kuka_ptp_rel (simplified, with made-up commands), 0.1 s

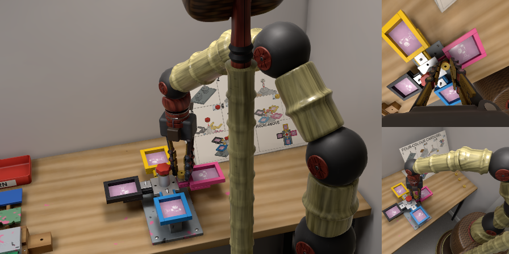R joints -33 -2 32 95 0 54 -123, 457 273 107, 0 0 -100, -40 -91 0, 26. Torso joints 121. Camera -799 341 1059, 84 -7 -54, -11 -99 -5

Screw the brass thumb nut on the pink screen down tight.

PTP_REL {A1 0.00, A2 0.08, A3 0.01, A4 0.02, A5 0.00, A6 -0.01, A7 12.18}
GRIP(18.0)
